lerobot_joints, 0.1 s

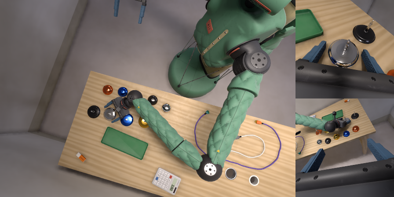R joints 82 60 -47 135 -88 69 32, 585 -139 340, 46 65 -61, 75 -65 -11, 110. L joints 90 49 -103 116 23 -72 -87, 853 213 15, 84 12 -53, 14 -99 0, 92. Torso joints 497. Camera 668 340 1037, -6 -14 -99, -94 33 1
{"right_j1.pos": 81.7, "right_j2.pos": 59.7, "right_j3.pos": -47.4, "right_j4.pos": 135.2, "right_j5.pos": -88.0, "right_j6.pos": 68.9, "right_j7.pos": 32.0, "right_grip.pos": 100, "left_j1.pos": 89.9, "left_j2.pos": 48.9, "left_j3.pos": -103.3, "left_j4.pos": 116.1, "left_j5.pos": 23.2, "left_j6.pos": -71.7, "left_j7.pos": -86.7, "left_grip.pos": 84, "t1.pos": 496.6}

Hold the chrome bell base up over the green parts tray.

{"right_j1.pos": 82.4, "right_j2.pos": 56.2, "right_j3.pos": -50.7, "right_j4.pos": 134.6, "right_j5.pos": -92.2, "right_j6.pos": 71.4, "right_j7.pos": 35.7, "right_grip.pos": 100, "left_j1.pos": 91.1, "left_j2.pos": 48.7, "left_j3.pos": -104.7, "left_j4.pos": 116.1, "left_j5.pos": 23.5, "left_j6.pos": -71.4, "left_j7.pos": -86.0, "left_grip.pos": 49, "t1.pos": 495.0}
